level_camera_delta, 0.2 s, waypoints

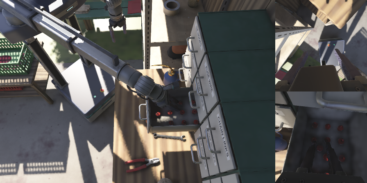R 148 800 354, 60 80 2, 3 0 -100, 29. L -137 847 829, 0 100 0, -68 0 -73, 80. Camera 1928, -3 88 47, 100 3 0

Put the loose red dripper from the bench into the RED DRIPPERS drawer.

R497473500502500480500 L500500501
